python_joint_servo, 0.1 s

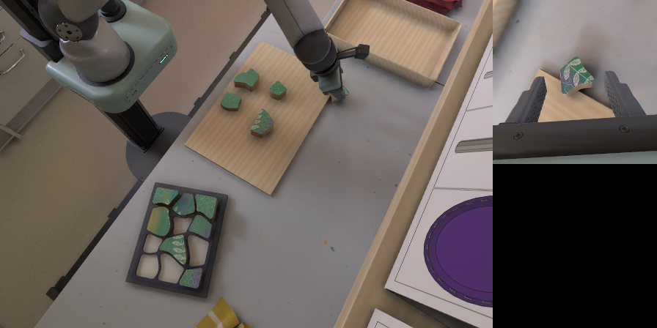R joints -43 47 -29 97 82 32 106, 627 295 88, 36 40 -84, 55 -82 -16, 64. Torso joints 528. Camera 673 -229 758, -20 26 -94, 85 53 -3
arm.servo_j([-0.743, 0.820, -0.503, 1.695, 1.426, 0.556, 1.850])
arm.gripper.move(0.064)
torso.move(0.528)

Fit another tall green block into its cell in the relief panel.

arm.servo_j([-0.743, 0.840, -0.490, 1.681, 1.438, 0.546, 1.842])
